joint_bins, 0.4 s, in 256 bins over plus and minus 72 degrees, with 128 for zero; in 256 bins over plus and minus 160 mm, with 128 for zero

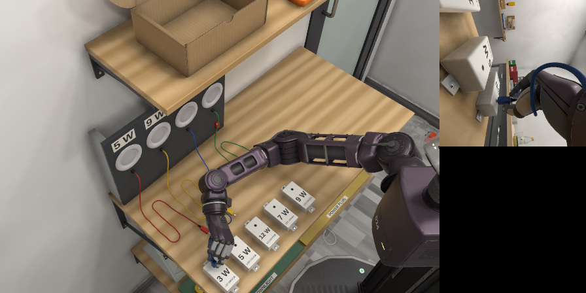R joints 56 30 -53 79 123 -62 -113, 530 22 58, 37 67 -64, -60 70 39, 10, tips 13 23 105, 12 55 105, 6 37 62, -8 34 54, -18 33 50. Torso joints 598. Base. Camera 531 448 1132, -2 -59 -81, -100 2 1

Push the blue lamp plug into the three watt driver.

130 128 127 127 129 127 129 28 128 128 128 128 128 128 128 128 128 128 128 128 128 128 128 128 128 128 128
